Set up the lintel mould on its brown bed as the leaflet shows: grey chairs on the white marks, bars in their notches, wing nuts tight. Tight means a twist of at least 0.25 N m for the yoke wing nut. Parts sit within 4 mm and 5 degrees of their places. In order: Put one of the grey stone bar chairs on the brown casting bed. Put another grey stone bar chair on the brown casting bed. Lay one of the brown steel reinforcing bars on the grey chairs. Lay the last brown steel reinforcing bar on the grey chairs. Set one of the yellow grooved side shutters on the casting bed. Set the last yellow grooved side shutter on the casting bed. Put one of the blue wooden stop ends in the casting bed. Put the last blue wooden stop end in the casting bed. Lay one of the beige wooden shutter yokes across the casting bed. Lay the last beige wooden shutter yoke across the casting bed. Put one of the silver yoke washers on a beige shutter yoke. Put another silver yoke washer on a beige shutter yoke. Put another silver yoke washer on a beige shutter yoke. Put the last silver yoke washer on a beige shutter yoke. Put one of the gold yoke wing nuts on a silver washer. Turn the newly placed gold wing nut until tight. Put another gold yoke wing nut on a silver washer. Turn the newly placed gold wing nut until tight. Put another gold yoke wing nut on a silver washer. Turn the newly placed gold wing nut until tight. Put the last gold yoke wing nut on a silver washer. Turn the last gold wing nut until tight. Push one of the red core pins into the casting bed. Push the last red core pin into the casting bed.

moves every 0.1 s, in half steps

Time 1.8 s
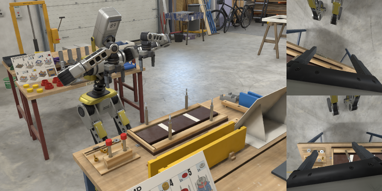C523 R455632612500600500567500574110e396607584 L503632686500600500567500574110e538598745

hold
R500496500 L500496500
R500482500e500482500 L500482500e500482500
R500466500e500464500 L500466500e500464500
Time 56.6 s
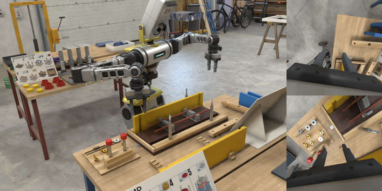C523 R489644542500600500597501523050e420597561 L616645696500600499548499412050e584598760

B491499567
B492500563
B493500553
B495500539
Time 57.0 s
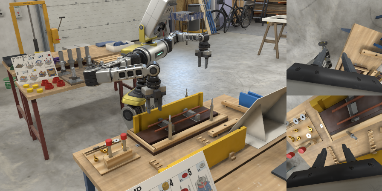C523 R510644544500600499591501542050e437597549 L604645721500600499564499423050e561598776

B497500522
R498500498
L502500498
hold
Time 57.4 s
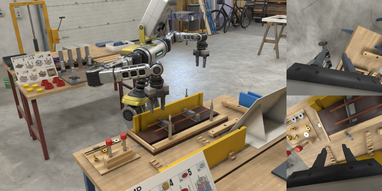C523 R512644545500600499590501544050e441597548 L602645723500600499566499425050e556598779

hold
hold
R514504488500510500500
R530510474500522500490
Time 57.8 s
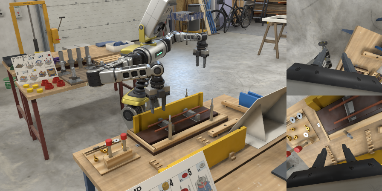C523 R514644543500600499592500540049e441597547 L602645723500600499566499425050e557598779

R549520455500538500500
R567526439500552500500
R581530427500564500500
R589532421500570500500
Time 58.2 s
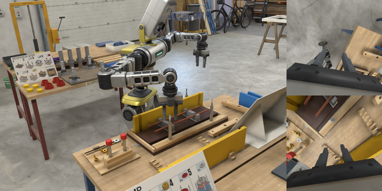C523 R529650529499600500600501500040e455598540 L602645723500600499566499425050e557598779

R591532419500570500500
R591532417498570500500
R591532417498570500500e606510487
R589532419498570498500e610508495
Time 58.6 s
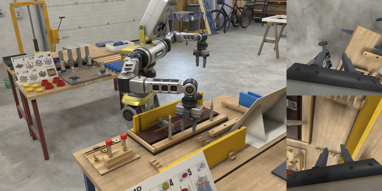C523 R548657511499600501587502450040e478601535 L602645723500600499566499425050e557598779

R585528425498566498500
R575526433498558500500
R557520447498546500500
R540514463496532498500
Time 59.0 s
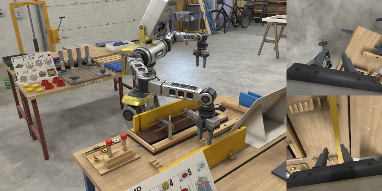C523 R562662499499600502561502421040e501603537 L602645723500600499566499425050e557598779

R522506480496516498500
hold
hold
R500500498500500500500
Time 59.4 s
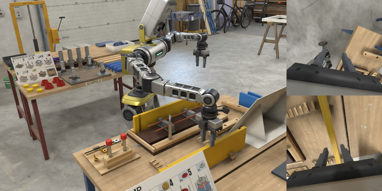C523 R564663497499600500557501418040e505604538 L602645723500600499566499425050e557598779

hold
hold
hold
R500516500500500498500
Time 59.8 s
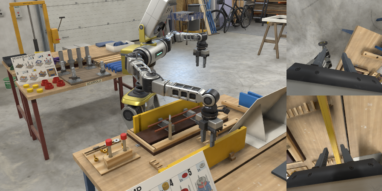C523 R564663497500600500557501418040e506604539 L602645723500600499566499425050e557598779

R500536500
R500554500
R502560502
R502550502
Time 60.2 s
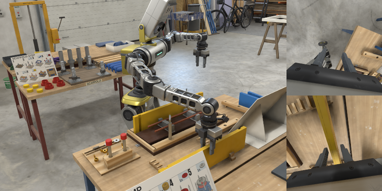C523 R564674497500600501557501418040e507608539 L602645723500600499566499425050e557598779

R500534500
R500516500
hold
hold
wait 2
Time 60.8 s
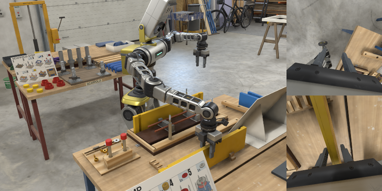C523 R564678497500600501557500418040e508610540 L602645723500600499566499425050e557598779

hold
R500500498500500500460
hold
R500500500
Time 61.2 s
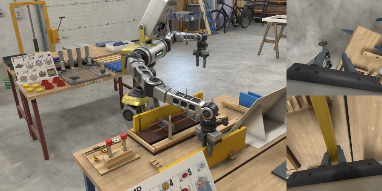C523 R564677497500600501557500418018e508610540 L602645723500600499566499425050e557598779

hold
R500490500
R500472500
R500446506
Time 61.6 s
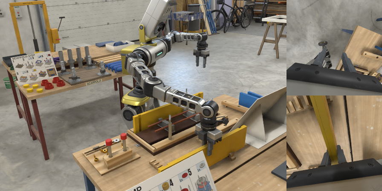C523 R564676497500600501557501418018e507609540 L602645723500600499566499425050e557598779

R500424516
R497418542
R493426576
R489438602
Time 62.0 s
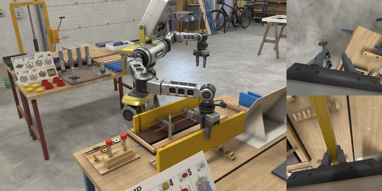C523 R563659509500600500557500418018e498603536 L602645723500600499566499425050e557598779

R490442616
R490442622
R488442624
R488444626
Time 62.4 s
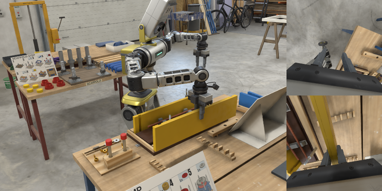C523 R561647534500600500557500418018e489600535 L602645723500600499566499425050e557598779

R490444626
R490444626
R490442626
R490446622
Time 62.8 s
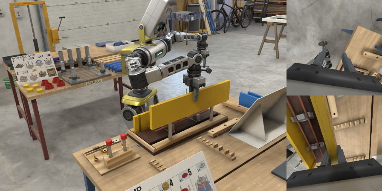C523 R558636561500600500557500418018e492597535 L602645723500600499566499425050e557598779

R491454612
R491480592
R495518568
R497560544e512516502
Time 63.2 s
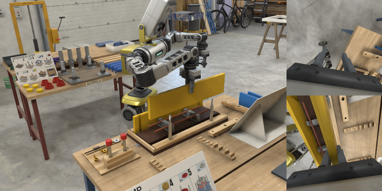C523 R557636578500600500557500418018e500596537 L602645723500600499566499425050e557598779

R500598526
R500616514
R498620510
R498602510
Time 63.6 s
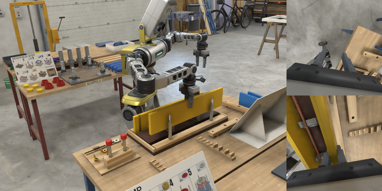C523 R557661581500600501557500418018e500605537 L602645723500600499566499425050e557598779

R500574508
R500542504
R500516502
hold
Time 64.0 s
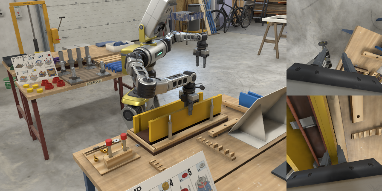C523 R557669582500600500557500418018e500610538 L602645723500600499566499425050e557598779

hold
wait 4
R498504498
R496512496500500498500
R496514496
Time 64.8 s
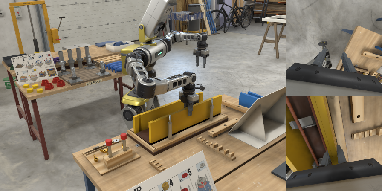C523 R557671582501600501557500418018e499610538 L602645723500600499566499425050e557598779

R498512500
R500510500
R500508500
R500504500
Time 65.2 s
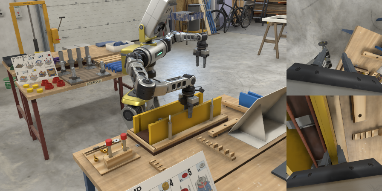C523 R556674582501600501557500418018e499612538 L602645723500600499566499425050e557598779

hold
hold
hold
R500508500
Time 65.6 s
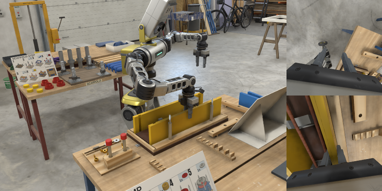C523 R556674582501600501557500418018e499612538 L602645723500600499566499425050e557598779

R500518500
R500514500
hold
R500500502500500498500
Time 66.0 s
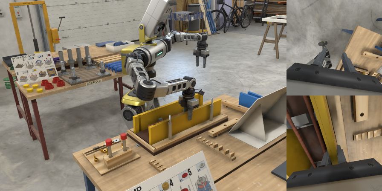C523 R556677582500600500557500418018e499613538 L602645723500600499566499425050e557598779

hold
hold
R500502500502500500514
hold
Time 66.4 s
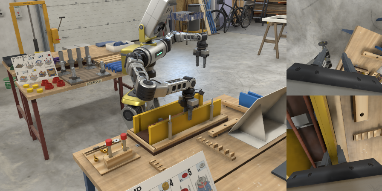C523 R556677582500600500557500418018e499613538 L602645723500600499566499425050e557598779

hold
hold
hold
hold
hold
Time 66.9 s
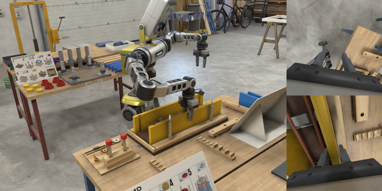C523 R556677582500600500557500418032e499613538 L602645723500600499566499425050e557598779

hold
R500496500
R500480500
R500458500500500500518
